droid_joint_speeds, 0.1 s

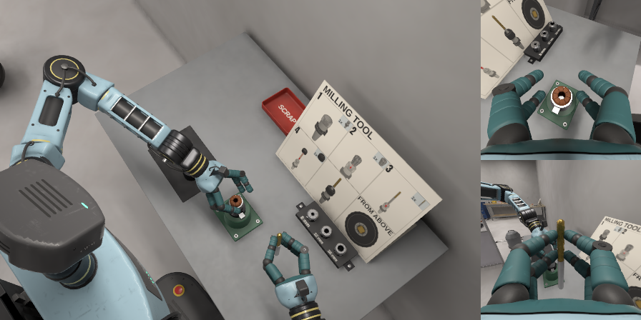R joints -17 15 28 137 -74 77 -143, 372 -171 306, 43 90 0, 90 -43 0, 7, tips 19 -11 131, 19 11 131, -19 11 131, -19 -12 131. L joints 88 54 -111 126 -114 23 -79, 413 12 146, 25 -72 -65, -94 -34 1, 50, tips 18 33 131, 19 -33 131, -19 -33 131, -19 33 131. Torso joints 780. Base. Camera 169 -318 1189, 28 35 -89, 74 -67 -4

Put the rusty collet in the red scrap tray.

[0.00, 0.00, 0.00, 0.00, 0.00, 0.00, 0.00, 1.00, 0.000, 0.000, 0.000, 0.000, 0.000, 0.000, 0.000, 0.000, 0.000, 0.000, 0.000, 0.000, 0.00, 0.00, 0.00, 0.00, 0.00, 0.00, 0.00, 0.55, 0.000, 0.000, 0.000, 0.000, 0.000, 0.000, 0.000, 0.000, 0.000, 0.000, 0.000, 0.000, 0.000, 0.000, 0.000, 0.00]
